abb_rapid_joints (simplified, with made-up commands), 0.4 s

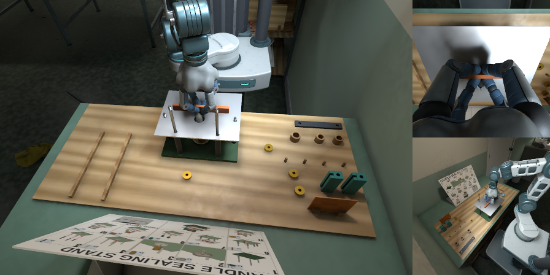R joints 55 -73 -8 124 0 64 -23, 414 -51 994, 0 0 -100, 75 66 0, 12, tips 0 -15 156, 15 0 156, 0 16 156, -16 0 156. Torso joints 573. Base. Camera 927 31 1500, -61 -9 -78, -7 100 -6
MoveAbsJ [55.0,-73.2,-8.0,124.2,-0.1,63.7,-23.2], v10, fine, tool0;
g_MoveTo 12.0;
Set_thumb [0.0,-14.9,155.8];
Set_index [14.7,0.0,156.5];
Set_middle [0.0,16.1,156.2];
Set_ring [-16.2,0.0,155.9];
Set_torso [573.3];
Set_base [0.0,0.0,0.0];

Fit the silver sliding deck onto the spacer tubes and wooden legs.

MoveAbsJ [55.0,-73.2,-7.9,124.2,-0.1,63.7,-23.2], v10, fine, tool0;
g_MoveTo 18.9;
Set_thumb [0.0,-19.2,156.3];
Set_index [19.0,0.0,156.8];
Set_middle [0.0,20.4,156.5];
Set_ring [-20.4,0.0,156.3];
